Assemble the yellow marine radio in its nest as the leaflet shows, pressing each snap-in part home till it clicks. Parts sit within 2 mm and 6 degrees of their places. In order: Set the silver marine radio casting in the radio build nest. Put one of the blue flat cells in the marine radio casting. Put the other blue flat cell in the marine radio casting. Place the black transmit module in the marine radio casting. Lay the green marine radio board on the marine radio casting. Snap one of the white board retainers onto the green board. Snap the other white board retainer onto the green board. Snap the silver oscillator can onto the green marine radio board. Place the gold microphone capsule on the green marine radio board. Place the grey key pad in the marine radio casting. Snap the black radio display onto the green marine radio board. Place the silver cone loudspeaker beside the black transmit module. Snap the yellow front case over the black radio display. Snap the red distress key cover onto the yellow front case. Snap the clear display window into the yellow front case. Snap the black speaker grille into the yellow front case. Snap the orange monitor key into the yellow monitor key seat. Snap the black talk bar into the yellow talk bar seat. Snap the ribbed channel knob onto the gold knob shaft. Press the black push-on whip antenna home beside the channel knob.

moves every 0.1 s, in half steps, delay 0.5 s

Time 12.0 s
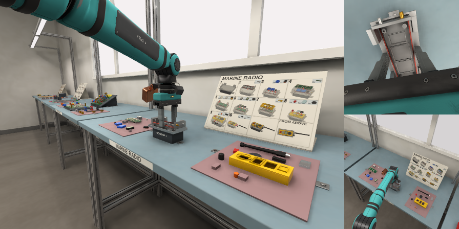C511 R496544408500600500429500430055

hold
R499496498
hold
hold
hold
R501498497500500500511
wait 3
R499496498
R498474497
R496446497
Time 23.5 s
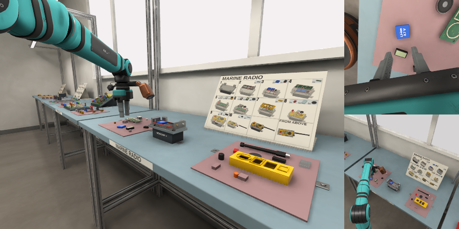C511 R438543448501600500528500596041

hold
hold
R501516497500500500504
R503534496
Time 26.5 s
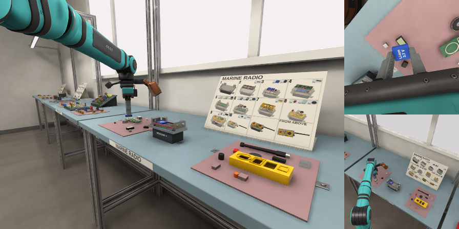C511 R450537440500600500454500589033

R593482434500388500500
R595486433500388500500
R597490432499388498500
R599492431499388498500
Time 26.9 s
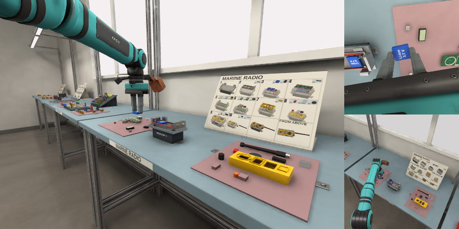C511 R463533431500600500413500549033

R592498435500396500500
R582506442500408500500
R568518453500430500500
R552528462500452500500
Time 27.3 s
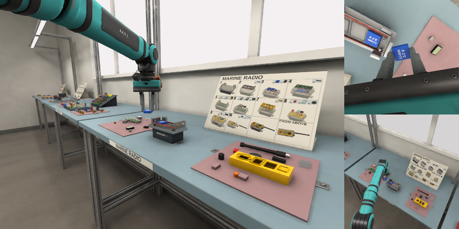C511 R477531421500600500400500493033

R534532474499472498500
R519528485
R507520492
R503510496500498500500
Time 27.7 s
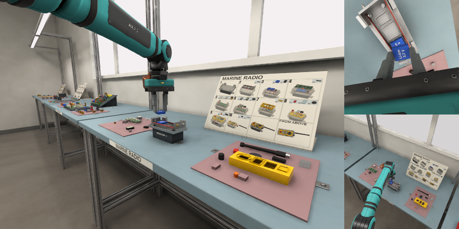C511 R490531412500600500418500443033

hold
hold
hold
R498506497
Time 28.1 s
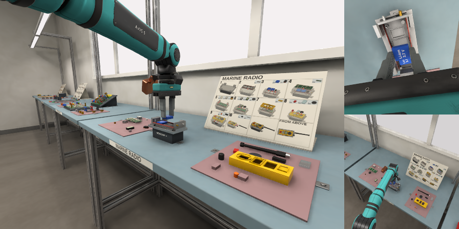C511 R496536408500600500428500431033

R498516497500498500500
R498522497
R500522496
R501518497
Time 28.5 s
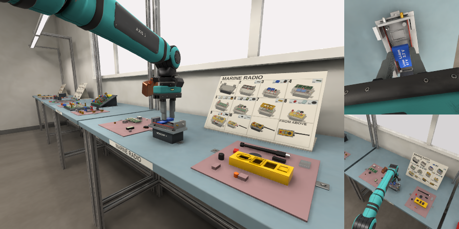C511 R496537408500600500428500430033

R501514497
hold
hold
hold
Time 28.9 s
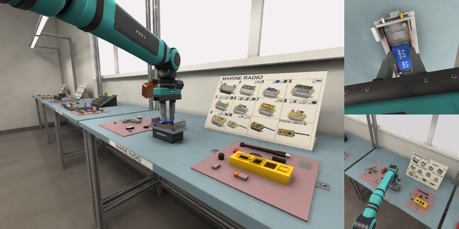C511 R496540408500600500429500430033

hold
hold
hold
hold
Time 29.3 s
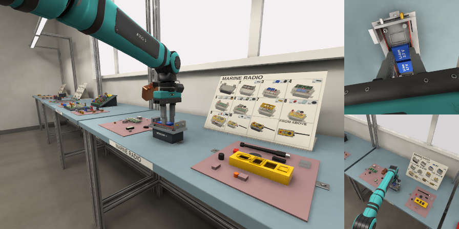C511 R496542408500600500429500430033

hold
R498500497500500500510
R498500497502500499507
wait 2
R499484498500502500500
R497456499500504500500
R482434521500522500500
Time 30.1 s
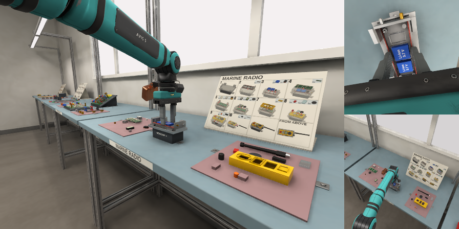C511 R496542408500600500429500430040

R454428558500550500500
R425446595500580500500
R406476622500598500500
R395504632500608500500
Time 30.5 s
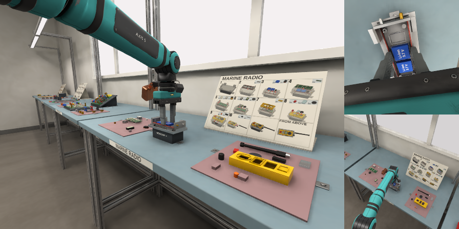C511 R496541408500600500429500430040

R391526637501610502500
R398542629503606501500
R410556613503594501500
R429564586502576499500
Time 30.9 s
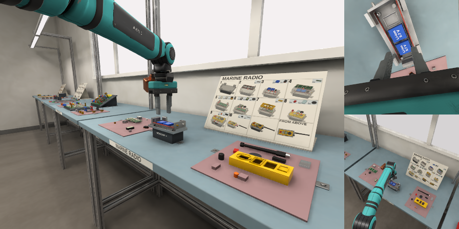C511 R488532419500600500410500456040

R452568557502554499500
R470562533500534500500
R486548515
R494532506501508502500
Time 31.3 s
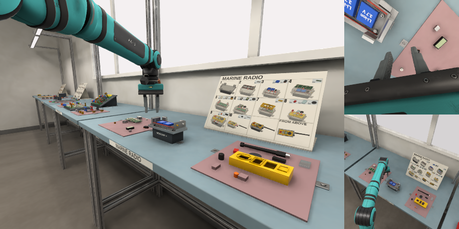C511 R473537439500600500400500509040

R498518501
R499506498
hold
hold
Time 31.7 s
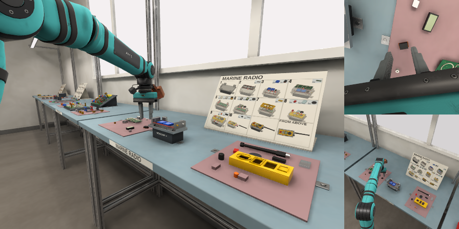C511 R467547447500600499406501533040

hold
R501516497500500500493
R500534496
R500542496
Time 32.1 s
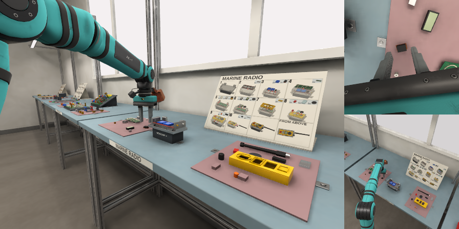C511 R466550447500600500406500534040

R500536496
R499522498
hold
hold
hold
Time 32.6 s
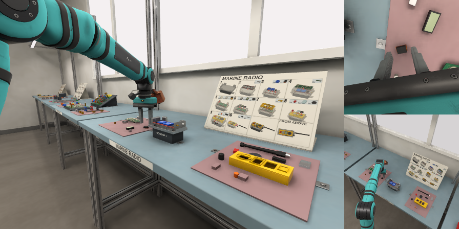C511 R466553447500600500406500534040

R501496497
hold
hold
hold
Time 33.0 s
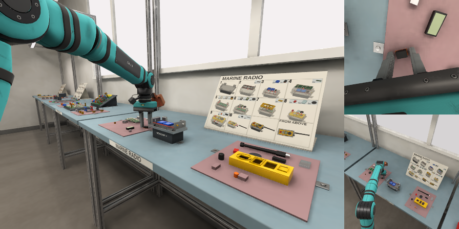C511 R466557447500600500406500534033

R499496498502500499477
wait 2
R501498497500500500500
R501492497
R502470495500496500500
R504440491500488500500
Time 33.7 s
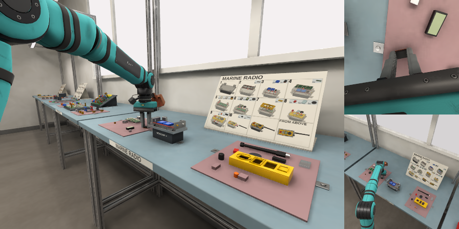C511 R466557447500600500406500534021

R518404474500468500500
R537382452500448500500
R560384423500430500500
R578402399500420500500
R594424381500414500500
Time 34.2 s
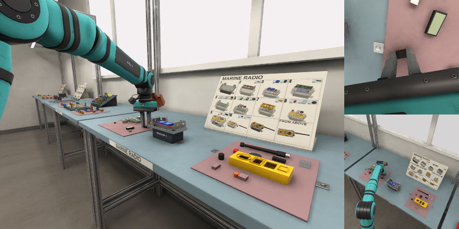C511 R467555447500600500406500533021

R602446371500412500500
R606464367500412500500
R605478365500414500500
R599494373497422499500
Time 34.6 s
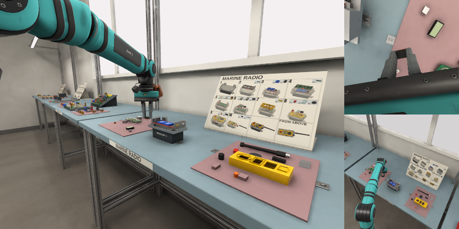C511 R472539440500600500400500508021

R586510387497432499500
R567526414497450499500
R548538439499466498500
R528538464500480500500
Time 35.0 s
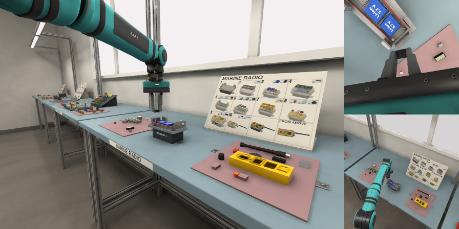C511 R487531422500600501407500464021

R513532479
R506520490500496500500
hold
hold
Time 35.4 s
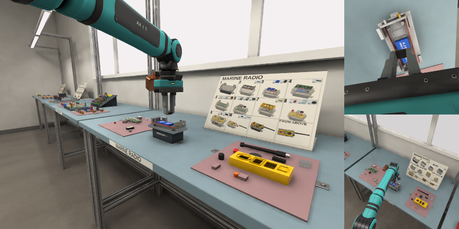C511 R499533405500600500425500434021

hold
hold
R499508498
R499516498
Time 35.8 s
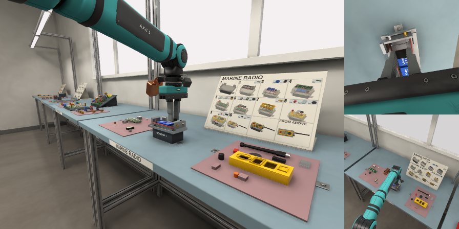C511 R502538402500600500429500430021

R499524498
R499522498
R499520498
R499516498
hold
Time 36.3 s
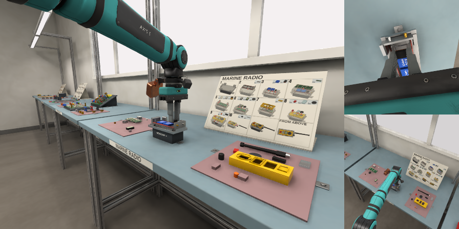C511 R502539402500600500429500430021

hold
hold
R499500498500500500510
hold
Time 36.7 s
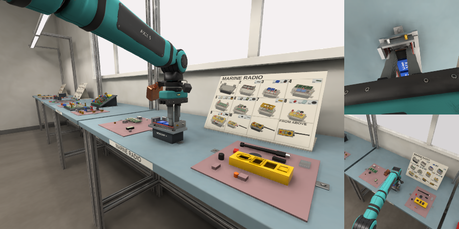C511 R502543402500600500429500430021

R499498498500500500496
R499486498
R499476498
R498474497
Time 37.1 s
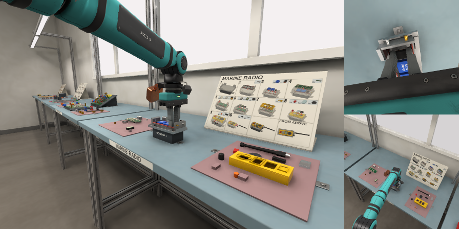C511 R502543402500600500429500430023

R498480497
hold
R501494497
hold
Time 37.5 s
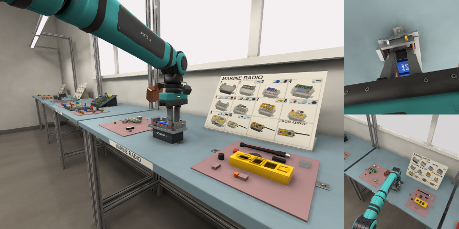C511 R502543402500600500429500430023

hold
hold
hold
R496474505500500500532
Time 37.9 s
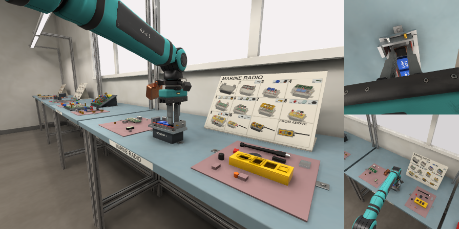C511 R502540402500600500429500430023

R486454515
R461450549
R439452592
R418470624
R402492631
R396502634
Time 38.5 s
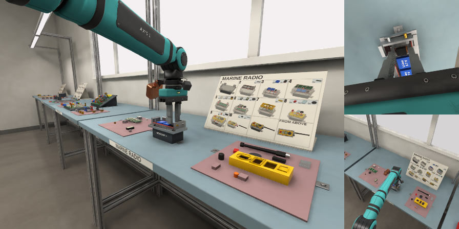C511 R501539402499600499428498430046

R395506635
R395510635
R395512635
R395512635503502501500
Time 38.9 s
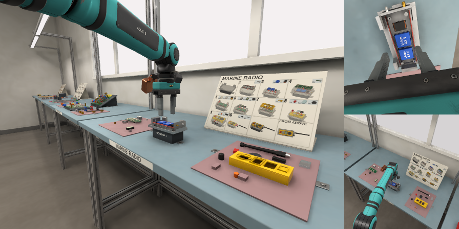C511 R491534417500600499429499430055

R396514634
R396518634
R396520634
R396524634
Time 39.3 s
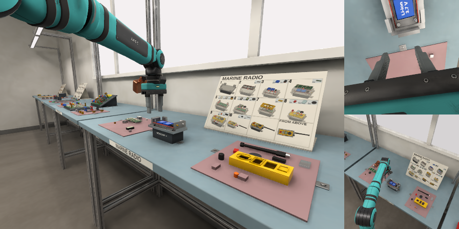C511 R476535438500600499429500430055

R397526631
R406528619
R417530606
R436534582
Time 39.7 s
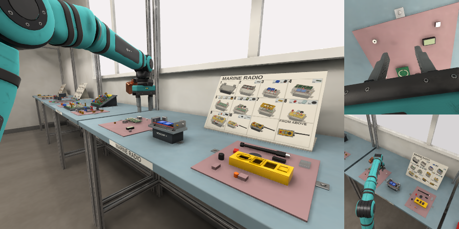C511 R461538458500600500428500431055

R452536561
R470534537500502500500
R483528519
hold
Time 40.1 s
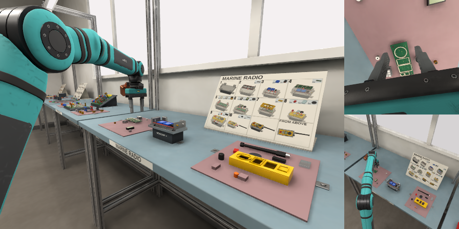C511 R447542477500600500428500431055

hold
R499502498
hold
hold
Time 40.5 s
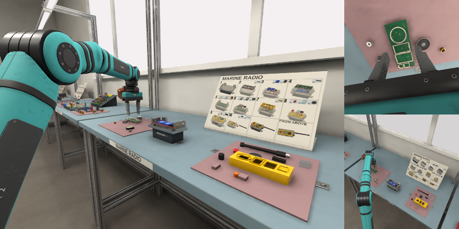C511 R441547485500600500428500431055

hold
R502516499500498500500
R502532499500496500500
R502540499
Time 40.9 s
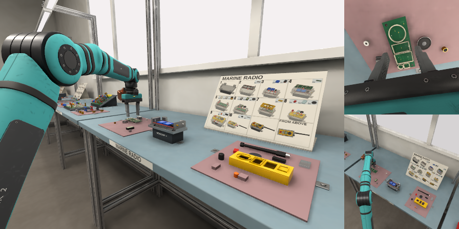C511 R441549485500600500427500431055

R502536499
hold
R501510497
hold
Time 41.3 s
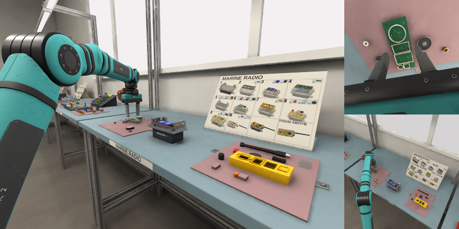C511 R441551486500600500428500431055

hold
hold
R501496497503500501480
hold
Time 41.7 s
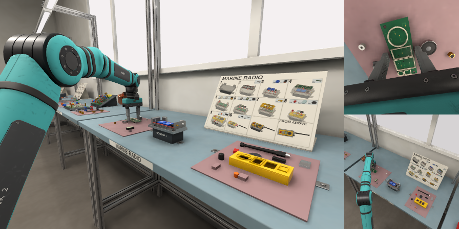C511 R441556486500600500429500430055

hold
R499496498500500500500
R499492498
R503470494
R509442483
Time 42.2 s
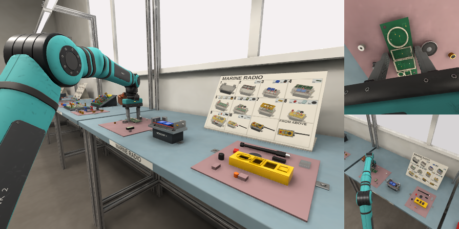C511 R441556486500600500429500430047

R531418453
R554408421
R576416391
R590428371
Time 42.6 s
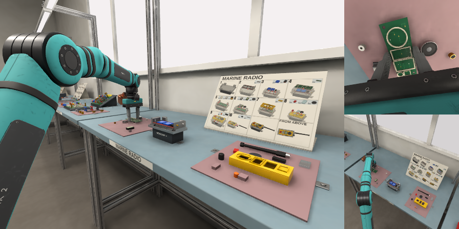C511 R441556486500600500429500430047

R598446360
R600458356
R601468354
R603474353
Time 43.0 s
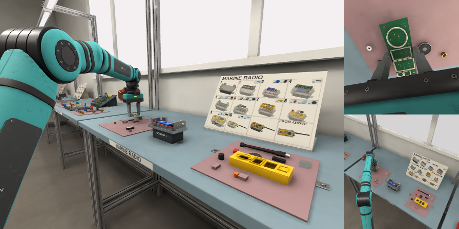C511 R446545479500600500429500430047

R603478353
R603482353
R604486350
R603490353
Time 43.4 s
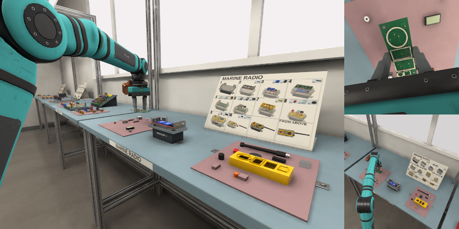C511 R460537459500600501429500430047

R594494362
R584498379
R568504400
R554510421
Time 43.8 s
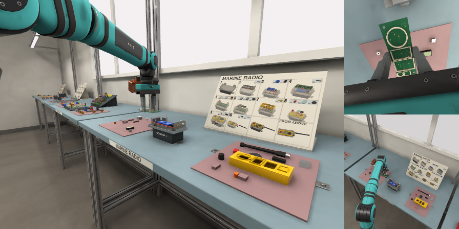C511 R475534438500600501429500430047

R538514444
R523516467
R513512481
hold
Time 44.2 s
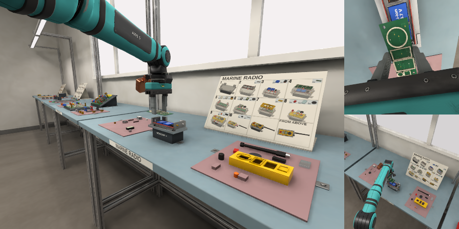C511 R489534418500600501429500430047

hold
hold
hold
R499504498
